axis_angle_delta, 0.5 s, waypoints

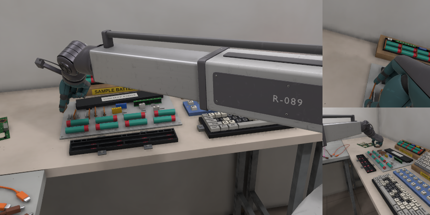R 869 337 44, 19 32 -93, 86 -52 -1, 17, tips 15 20 121, 15 71 123, 7 32 78, -8 29 70, -16 30 60. Base. Camera -117 513 494, 80 -41 -44, -47 -88 -4

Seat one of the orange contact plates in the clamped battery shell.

position: -11.1 1.8 0.2; rotation: -0.02 -0.05 1.00 8.1; gripper: 0.2; thumb: 0.1 1.5 -0.4; index: 0.2 -1.6 -0.2; middle: 0.0 -0.1 -0.5; ring: 0.0 -0.1 -0.5; little: 0.0 0.1 -0.3
base: 0.0 0.0 0.0
